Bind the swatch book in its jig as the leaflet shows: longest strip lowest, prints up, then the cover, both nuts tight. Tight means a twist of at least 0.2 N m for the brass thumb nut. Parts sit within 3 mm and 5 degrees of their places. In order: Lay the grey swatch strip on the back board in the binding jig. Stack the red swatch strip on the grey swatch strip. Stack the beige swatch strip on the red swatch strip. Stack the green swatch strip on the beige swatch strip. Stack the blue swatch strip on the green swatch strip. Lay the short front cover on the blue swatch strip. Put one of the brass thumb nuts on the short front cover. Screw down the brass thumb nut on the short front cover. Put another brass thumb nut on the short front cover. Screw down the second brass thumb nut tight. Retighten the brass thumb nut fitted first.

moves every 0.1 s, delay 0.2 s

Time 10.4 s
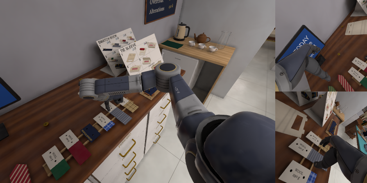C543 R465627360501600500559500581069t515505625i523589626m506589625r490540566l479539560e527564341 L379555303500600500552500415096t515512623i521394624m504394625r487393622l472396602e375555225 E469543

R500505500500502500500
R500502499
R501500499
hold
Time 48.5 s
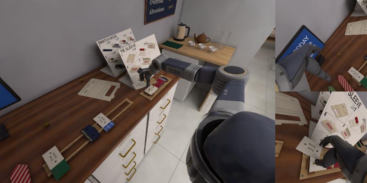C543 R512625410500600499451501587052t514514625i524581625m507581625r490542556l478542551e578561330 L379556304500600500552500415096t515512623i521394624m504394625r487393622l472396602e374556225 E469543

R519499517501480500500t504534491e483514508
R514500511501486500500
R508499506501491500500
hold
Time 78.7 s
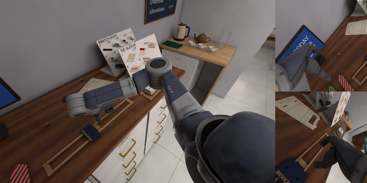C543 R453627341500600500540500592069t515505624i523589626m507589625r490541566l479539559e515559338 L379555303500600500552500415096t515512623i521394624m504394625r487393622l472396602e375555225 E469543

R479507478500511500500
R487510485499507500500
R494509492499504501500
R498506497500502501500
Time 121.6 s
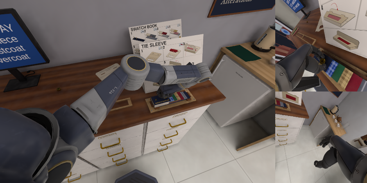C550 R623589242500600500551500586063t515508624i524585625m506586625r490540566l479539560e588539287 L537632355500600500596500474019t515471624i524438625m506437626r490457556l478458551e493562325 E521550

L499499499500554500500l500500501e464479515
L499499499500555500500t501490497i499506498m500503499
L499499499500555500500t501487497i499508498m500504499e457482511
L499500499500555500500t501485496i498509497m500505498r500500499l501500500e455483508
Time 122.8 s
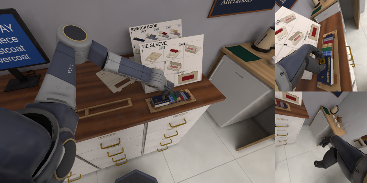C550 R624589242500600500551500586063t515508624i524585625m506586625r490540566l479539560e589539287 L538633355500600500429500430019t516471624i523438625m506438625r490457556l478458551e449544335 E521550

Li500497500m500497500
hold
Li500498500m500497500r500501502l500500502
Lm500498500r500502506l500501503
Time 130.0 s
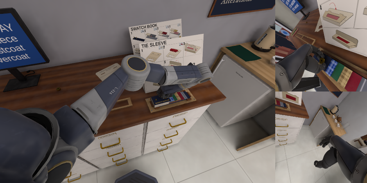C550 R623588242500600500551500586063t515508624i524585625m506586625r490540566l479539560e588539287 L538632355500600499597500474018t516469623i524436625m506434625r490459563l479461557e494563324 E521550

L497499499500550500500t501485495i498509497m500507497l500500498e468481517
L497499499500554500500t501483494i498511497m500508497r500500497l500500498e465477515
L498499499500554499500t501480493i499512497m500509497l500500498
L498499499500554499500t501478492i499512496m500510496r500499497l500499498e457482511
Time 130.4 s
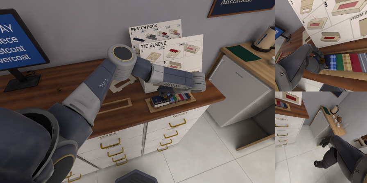C550 R623589242500600500551500586063t515508624i524585625m506586625r490540566l479539560e588539287 L538633355500600499561500421018t516468623i523436625m506435624r490460560l479460554e483557330 E521550

L498499499500554500500l500499498
L498499498500555500500t501479493m500509497e452489506
L498500498500553499500t501481493i498510497m500508497r499499499l500499499e454491503
L498500499500545499500
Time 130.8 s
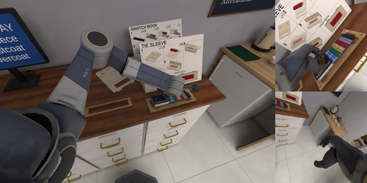C550 R624588242500600500551500586063t515508624i524585625m506586625r490540566l479539560e588539287 L538632355499600500484500401017t515468624i524437625m506436624r490459557l478459552e465548335 E521550

L499499499500534499500t501486496i499507498m500506498r500499499e476495499
L499499500499519499500t500496499i500503499m500502499r501500500
L500499500t500501500i500500499m500499500l500501500
Lt500502500i500498500m500498500r500501501
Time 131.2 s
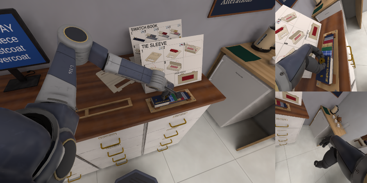C550 R624589242500600500551500586063t515508624i524585625m506586625r490540566l479539560e589539287 L538633354500600500430500429018t515468624i524436625m506435625r490458556l478458551e450545335 E521550

Lt500502500i500497500m500497500
hold
L499500499500500500500t500501500i500499500m500499500
Lm500501500
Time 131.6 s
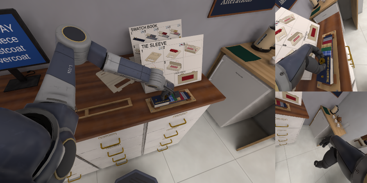C550 R624589242500600500551500586063t515508624i524585625m506586625r490540566l479539560e588539287 L538633355500600500429500430023t515472624i524434625m506432625r490459557l478459551e449545335 E521550

hold
Lt500502500r500500502l501500501
Li500499500m500499500r500499504l501501505
L499499499500498500500r500501505
L499499499500486500500r500501503l500501503e508503501
L500499499500473500500t500501500r500500502l500500502
L500500499500460500500i499499500r500500502e530509501
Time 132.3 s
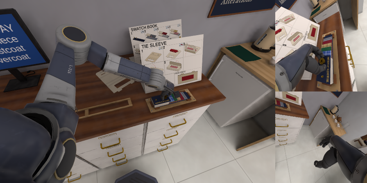C550 R624589242500600500551500586063t515508624i524585625m506586625r490540566l479539560e588539287 L538633355500600499429499429026t515474624i524433625m506432625r490459561l479460555e449545335 E521550

L500500500501450500500l500500502e542510499
L501499499501446501500r500500502e548513496
L501499499500445501500r500500502l500500502e551514492
L500499499500444501500
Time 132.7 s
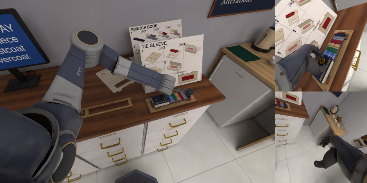C550 R624589242500600500551500586063t515508624i524585625m506586625r490540566l479539560e589539287 L538633355501600499478499402028t515475624i524432625m506432625r490459564l478460557e460548335 E521550

L499499499500445501500e546518486
L498500499500445501500
L499499499500447500500
L498500499500455500500
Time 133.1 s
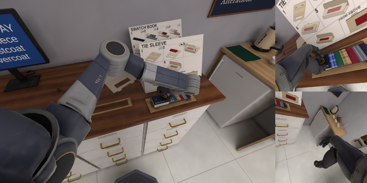C550 R624589242500600500551500586063t515508624i524585625m506586625r490540566l479539560e588539287 L538633355500600499558499418028t515475624i523431625m506432625r490459565l478460559e480555331 E521550

L498500499500466501500t500497500i500503500m500503500
L498499499500481500500m500504500
L498499499500494500500t500497500i500504500
Lt500497500i500499500m500499500
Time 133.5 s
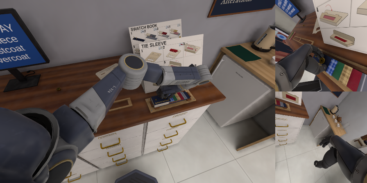C550 R623589242500600500551500586063t515508624i524585625m506586625r490540566l479539560e588539287 L538633355500600500596500473027t515474624i523432625m506432625r490459566l478460559e493563324 E521550

Li500498500
Lt500496499i500503499m500503499
Lt501483495i499510498m499510497r500500498l501500498
Lt503472488i498516495m499516494r500500497
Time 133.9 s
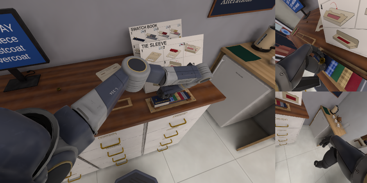C550 R623589242500600500551500586063t515508624i524585625m506586625r490540566l479539560e588539287 L538633355500600499598500478023t515471624i523433625m506433625r490459566l478460559e495564323 E521550

L498499499500502500500t504470487i498516495m499515494l501500497
L498499499500513499500m500515494r500500497e493493506
L498499499500527499500t503474489m500514494r499500497l500500498
L498499499500541500500t502477491i498514496m500512495l500500498e473485515
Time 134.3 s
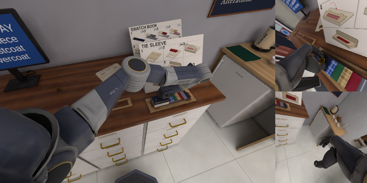C550 R623589242500600500551500586063t515508624i524585625m506586625r490540566l479539560e588539287 L538633355499600499597500477017t515468623i524436625m506436624r491460563l479460557e494563323 E521550

L498499500500550500500t501479492i498512496m500511496r500500497l500500498e468481517
L499499500500554499500t500482494i498511497m500510497l500499498
L499500499500554499500t500484494i498509497m500508497r500499497l500499498e459481514
L499500499500554500500t500486495i498508498l500499498e457482511
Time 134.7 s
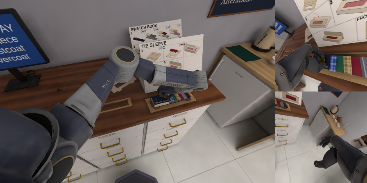C550 R623589242500600500551500586063t515508624i524585625m506586625r490540566l479539560e588539287 L538633355500600500569500428017t516468623i524436625m506436625r490460560l479460554e483557330 E521550

L499500499500555500500t501487496i499507498m500507497l500499498e455483508
L499500498499555499500m500506498r500499499
L499500498499553499500t501484495e454491503
L499500498500545499500m500507498r500499499
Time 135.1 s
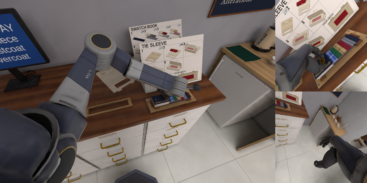C550 R624588242500600500551500586063t515508624i524585625m506586625r490540566l479539560e588539287 L538633355499600500494500400018t515469624i523436625m506437625r490459557l478459552e465548335 E521550

L499499498500534499500t501488497i499505499m500505498e479492498
L500499498500519499500t500496499i500502499m500502499
Lt500501500i500500499m500499500r500501500
L500499499499501500500t500502500i500498500m500498500
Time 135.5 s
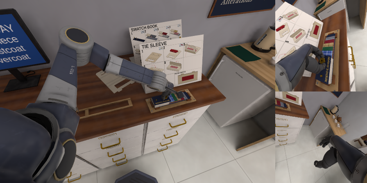C550 R624589242500600500551500586063t515508624i524585625m506586625r490540566l479539560e589539287 L538633354500600500433500426018t515469624i524436625m506436625r490458556l478458551e450545335 E521550

Lt500503500i500497500m500497500
L499500499
L499500499i500499500
Lt500501500r500501502l500501501
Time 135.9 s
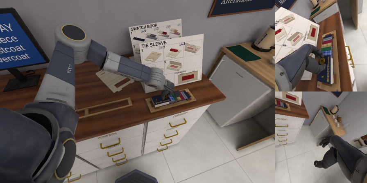C550 R624588242500600500551500586063t515508624i524585625m506586625r490540566l479539560e588539287 L538632355500600499428499430023t515472624i524434625m506434625r490459556l478458551e449543335 E521550

Lt500501500m500499500r500501506l501502505
Lt500502500i500499500l500501504
Ll500501503
L499499499500498500500r500500502l500500502
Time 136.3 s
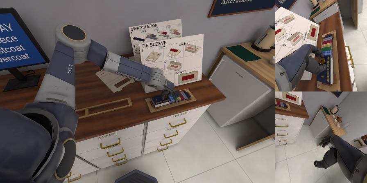C550 R624588242500600500551500586063t515508624i524585625m506586625r490540566l479539560e588539287 L538632354500600499428499430026t515473624i524433625m506432625r490460560l479460554e449544335 E521550

L499499499501486500500r500500502
L500500498500473500500r500500502l501500502
L500500498500460500500r500500502e531508501
L500499500500450500500r500500502l500500502
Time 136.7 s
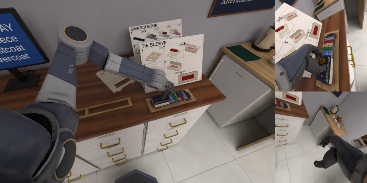C550 R624588242500600500551500586063t515508624i524585625m506586625r490540566l479539560e589539287 L538632355500600500439500421028t515475624i524432625m506432625r490460563l478460557e450544335 E521550

L501499500501445500500e549513496
L500500499500445501500
L500499499500445501500e549516489
L499500499500445501500l501501501
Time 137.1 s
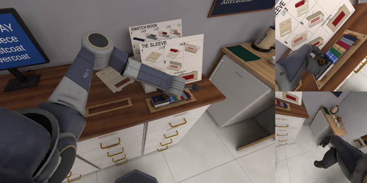C550 R624588242500600500551500586063t515508624i524585625m506586625r490540566l479539560e588539287 L538633355501600500510500400028t515475624i524432625m506432625r490460566l478460559e465549335 E521550

L499500499500445501500
L498500499500447501500e539519481
L498500499500455500500
L499499499500466500500t500498500i500503500m500504500
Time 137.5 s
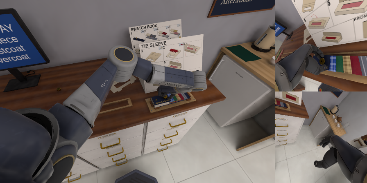C550 R623589242500600500551500586063t515508624i524585625m506586625r490540566l479539560e588539287 L538633355500600500580500440028t515475624i524432625m506432625r490460566l479461560e484558330 E521550

L498500499500481500500t500497500
Li500503500m500505500
L498499499t500497501i500503501m500499500
Li500503501
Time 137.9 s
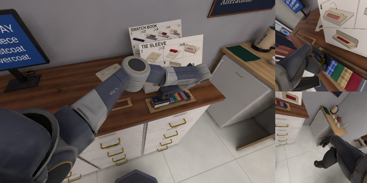C550 R623589242500600500551500586063t515508624i524585625m506586625r490540566l479539560e588539287 L538634355500600500598500479023t515473624i524434625m506435625r490460566l479461560e494563324 E521550

Lt500497500
L499499499500500500500t501490497i499505498m500507498r500500499l500499499
Lt501486495i498507497m500510497r500500497l500500497
L498500499500502500500t500492498i499505498m500506499l501500497
